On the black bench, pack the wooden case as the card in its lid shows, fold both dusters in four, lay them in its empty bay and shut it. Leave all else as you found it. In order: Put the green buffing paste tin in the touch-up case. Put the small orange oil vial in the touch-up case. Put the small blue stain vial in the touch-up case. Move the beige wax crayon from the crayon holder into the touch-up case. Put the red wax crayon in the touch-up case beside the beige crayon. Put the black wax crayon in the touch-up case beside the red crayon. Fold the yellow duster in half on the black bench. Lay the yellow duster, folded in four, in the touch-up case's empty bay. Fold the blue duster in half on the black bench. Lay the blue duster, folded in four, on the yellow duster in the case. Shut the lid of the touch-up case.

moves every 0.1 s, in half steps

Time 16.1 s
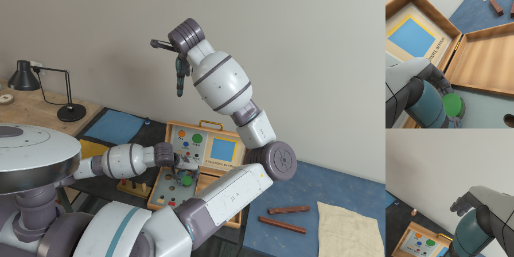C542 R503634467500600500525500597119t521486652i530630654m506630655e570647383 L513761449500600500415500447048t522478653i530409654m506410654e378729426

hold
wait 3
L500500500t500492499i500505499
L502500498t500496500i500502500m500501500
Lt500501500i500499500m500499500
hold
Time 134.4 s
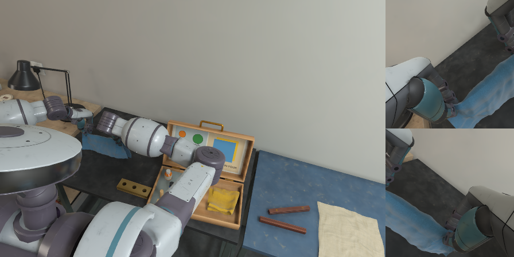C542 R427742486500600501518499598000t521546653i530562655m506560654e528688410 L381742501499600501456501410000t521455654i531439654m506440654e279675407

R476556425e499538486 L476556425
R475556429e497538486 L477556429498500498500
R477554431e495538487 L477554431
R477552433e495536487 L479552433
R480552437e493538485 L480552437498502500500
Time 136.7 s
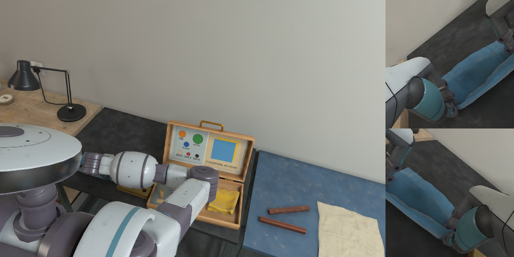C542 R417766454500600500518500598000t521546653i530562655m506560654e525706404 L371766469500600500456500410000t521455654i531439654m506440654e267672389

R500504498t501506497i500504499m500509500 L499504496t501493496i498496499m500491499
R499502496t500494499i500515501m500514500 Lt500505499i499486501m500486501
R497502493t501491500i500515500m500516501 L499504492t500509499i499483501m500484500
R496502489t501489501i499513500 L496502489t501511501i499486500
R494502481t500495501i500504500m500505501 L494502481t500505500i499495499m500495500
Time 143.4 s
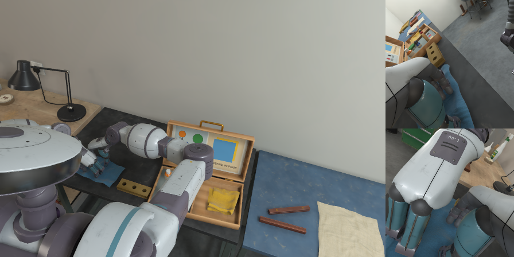C542 R400768478497600492407500538050t521521653i530591655m506592654e519687415 L393768460504600508407500537048t521477653i529406654m506410654e282682407

Rt500504500i500495500m500495500 Lt500496500i500504500m500505500
Rt500504500i500494500m500495500 Lt500496500i500504500m500505500
Rt500505500i500494500m500496500 Lt500496500i500504500m500505500
Rt500505500i500494500m500496500 Lt500496500i501504500m500505500
Rt500505500i500494500m500496501 L498506500t500496500i501504500m500505500
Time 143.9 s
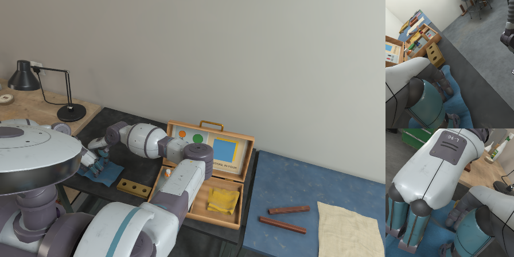C542 R400768478497600492407500538039t521525653i530583655m506585654e519687415 L393768460504600508407500537038t521472653i530409654m506418654e282682407

Rt500505500i500494500m500496501 Lt500496500i500504500m500505500
Rt500506500i500494500m500496501 Lt500496500i500504500m500505500
Rt500506500i500493500m500495500 Lt500495500i500504500m500505500
Rt500506500i500493500m500495500 Lt500495500i500504500m500505500
Rt500506500i500493500m500495500 Lt500495500i500505500m500505500
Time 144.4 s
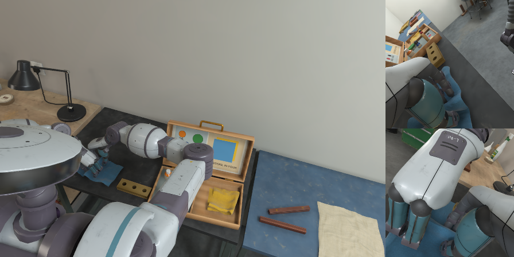C542 R400768478497600492407500538024t521531654i530574655m506578654e519687415 L393768460504600508407500537026t521466653i530414654m506425655e282682407

Rt500507499i500492499m500495500 Lt500495500m500505500
Rt500507499i500492499m500495500 Lt500495500i500505500m500505500
Rt500506500i500492499m500495500 Lt500495500i500505500m500505500
Rt500505500m500496500 Lt500495500i500505500m500506500
Rt500505500i500494499m500496500 Lt500495500i500505500m500506500
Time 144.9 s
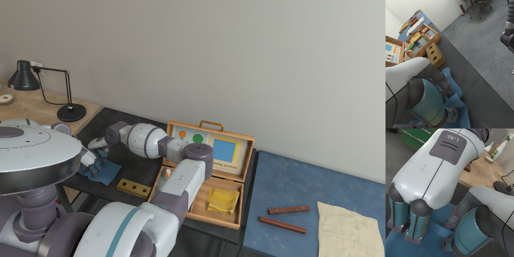C542 R400768478497600492407500538008t521538653i530565655m506570654e519687415 L393768460503600508407500538013t521460654i529420655m506433655e282682407

Rt500506499m500496500 Lt500495500i500505500m500506500
Rt500507499m500496500 Lt500494500i500505500m500506499
Rt500502499m500496500 Lt501494500i500505500
Rt500501500i500499500m500496501 Lt501493499i500505500
Rm500496500 Lt501497499i501505500m501503499
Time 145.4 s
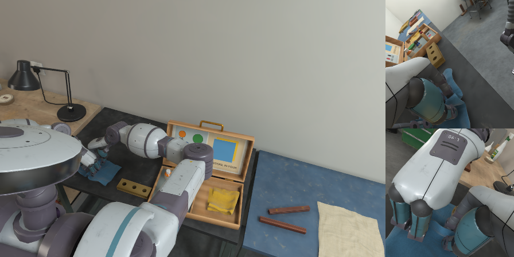C542 R400768478497600492407500538004t521539653i530564655m506564655e519687415 L393767460503600508407500538005t521456654i529426655m505436656e282682407

Rt500503500i500498499m499500500 Li501506500
Rt501515496i499489496m500497498 Li500506500
Rt502525492i499483493m500494496 Lt500495499i500502499m500503498
Rt503532488i499478490m501491495 Lt501484496i499508497m500507497
R500508502 Lt503474491i499514494m501511495
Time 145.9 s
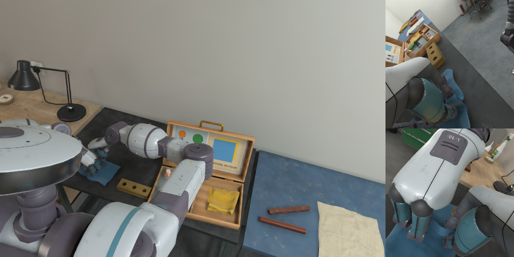C542 R400768477497600492407500538000t521543653i529563655m506560652e519687415 L393768460503600508407500538001t521454654i530431655m505436656e282682407

Lt504468487i499519492m501513493
Lt504469487m501514493
Ri501478490
hold
hold
R502496502 L496492501
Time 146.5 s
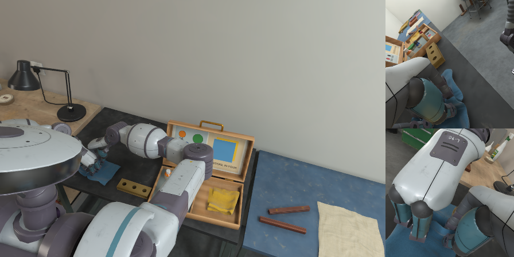C542 R400768477497600492407500538000t521543653i529564655m506560652e519687415 L393768460503600508407500538000t520453653i529433654m504436656e282682407

R502482502 L496480501500498500500
R502468502m500494497 L498468500
R502462500 L500464500
R502468498i500477490 L500468500
R500478500 L500478500
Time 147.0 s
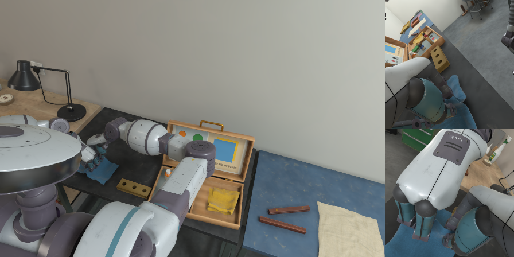C542 R400761477497600492407500538000t521544653i529564655m506559652e521684415 L393760460503600509407500537000t520453653i529432654m504437656e280680407

R500488502 L498490500
Rt503530489m501494498 L498496500
hold
Rt503530488
Rt503531488m501493497
R502490500 L502492498
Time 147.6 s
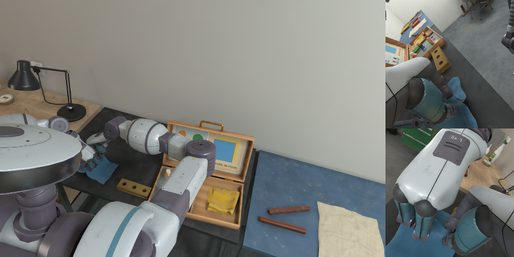C542 R400760477497600492407500538000t522544653i529564655m506559653e521683416 L393759460503600508407500537000t520453653i529432654m504437656e280679407

R506472499500498500500e509480502 L506474497
R512446498500496500500e516466501 L511450496500496500500
R517428493500494500500e524458500 L517432493
R530422488500494500500e535460493 L532424486500494500500
R549426481498494500500e552462484 L551430478498494500500
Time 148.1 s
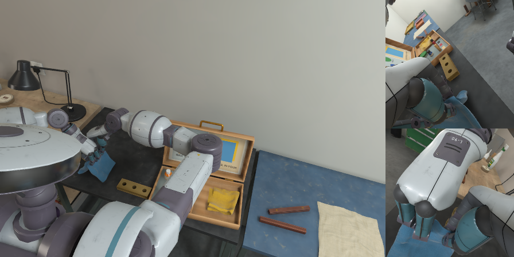C542 R403747476497600492406500535000t522544653i529564655m506559653e526676415 L397747459503600509406500535000t520453653i529432654m504437656e280675407

R569436477498492500500e564468474 L572438472498492500500
R582446472498492500500e575474464 L586450468498492500500
R592454469498492500500e577480457 L593456464500492500500
R595456466500492500500e580480450 L597460464500494498500
R597458466500492500500e578480447 L601462463500494498500
